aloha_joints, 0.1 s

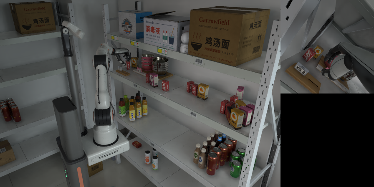R joints -64 28 69 133 -63 -89, 559 613 117, 47 2 -88, 85 25 46, 34, tips 22 40 176, 33 95 178, 9 97 178, -14 57 94, -31 55 84. Torso joints 590. Camera -386 -1224 768, 46 78 -43, 85 -52 -3
[-1.116, 0.490, 1.210, 2.327, -1.096, -1.553, 0.25, 0.022, 0.040, 0.176, 0.033, 0.095, 0.178, 0.009, 0.097, 0.178, -0.014, 0.057, 0.094, -0.031, 0.055, 0.084, 0.590]

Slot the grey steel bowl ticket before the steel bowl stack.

[-1.192, 0.600, 1.041, 2.416, -1.243, -1.642, 0.25, 0.022, 0.039, 0.177, 0.034, 0.095, 0.178, 0.009, 0.094, 0.178, -0.014, 0.058, 0.094, -0.030, 0.056, 0.084, 0.590]
